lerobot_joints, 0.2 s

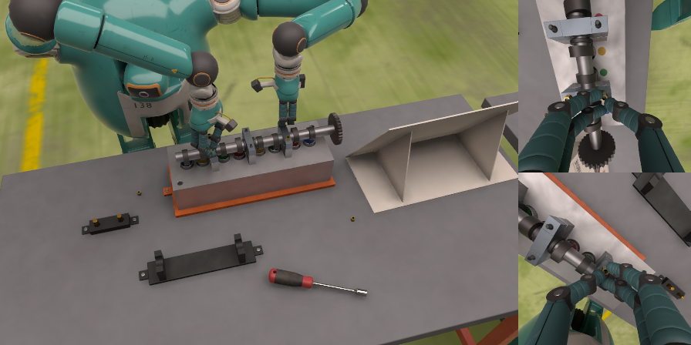R joints 140 26 -112 96 133 -58 133, 375 71 173, 0 0 -100, 55 -83 0, 0, tips 0 -8 145, 12 10 147, -12 3 144. L joints 68 82 -39 127 -80 100 -134, 357 273 175, 0 -1 -100, -96 29 0, 0, tips 0 8 145, 12 -10 147, -12 -4 145. Torso joints 470. Base. Camera 1097 -94 991, -58 23 -78, 38 92 -1
{"right_j1.pos": 140.4, "right_j2.pos": 25.6, "right_j3.pos": -111.5, "right_j4.pos": 96.5, "right_j5.pos": 132.7, "right_j6.pos": -58.2, "right_j7.pos": 133.3, "right_grip.pos": 0, "right_thumb_x.pos": 0.0, "right_thumb_y.pos": -8.3, "right_thumb_z.pos": 144.7, "right_index_x.pos": 11.5, "right_index_y.pos": 10.4, "right_index_z.pos": 147.2, "right_middle_x.pos": -11.5, "right_middle_y.pos": 2.6, "right_middle_z.pos": 144.0, "left_j1.pos": 68.3, "left_j2.pos": 81.7, "left_j3.pos": -38.7, "left_j4.pos": 126.9, "left_j5.pos": -79.6, "left_j6.pos": 99.9, "left_j7.pos": -134.1, "left_grip.pos": 0, "left_thumb_x.pos": 0.0, "left_thumb_y.pos": 8.0, "left_thumb_z.pos": 145.0, "left_index_x.pos": 11.5, "left_index_y.pos": -10.2, "left_index_z.pos": 147.2, "left_middle_x.pos": -11.5, "left_middle_y.pos": -3.9, "left_middle_z.pos": 144.5, "t1.pos": 470.3, "forward.pos": 0.0, "left.pos": 0.0, "turn_left.pos": 0.0}

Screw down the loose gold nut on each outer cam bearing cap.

{"right_j1.pos": 145.3, "right_j2.pos": 22.6, "right_j3.pos": -117.3, "right_j4.pos": 95.7, "right_j5.pos": 140.5, "right_j6.pos": -54.3, "right_j7.pos": 155.9, "right_grip.pos": 0, "right_thumb_x.pos": 0.0, "right_thumb_y.pos": -2.8, "right_thumb_z.pos": 142.5, "right_index_x.pos": 11.5, "right_index_y.pos": -0.1, "right_index_z.pos": 143.0, "right_middle_x.pos": -11.5, "right_middle_y.pos": 3.0, "right_middle_z.pos": 144.1, "left_j1.pos": 67.3, "left_j2.pos": 80.5, "left_j3.pos": -37.6, "left_j4.pos": 126.2, "left_j5.pos": -80.3, "left_j6.pos": 100.9, "left_j7.pos": -161.9, "left_grip.pos": 0, "left_thumb_x.pos": 0.0, "left_thumb_y.pos": 4.1, "left_thumb_z.pos": 143.0, "left_index_x.pos": 11.5, "left_index_y.pos": -3.9, "left_index_z.pos": 145.0, "left_middle_x.pos": -11.5, "left_middle_y.pos": -3.9, "left_middle_z.pos": 144.4, "t1.pos": 470.4, "forward.pos": -0.1, "left.pos": 0.0, "turn_left.pos": 0.0}
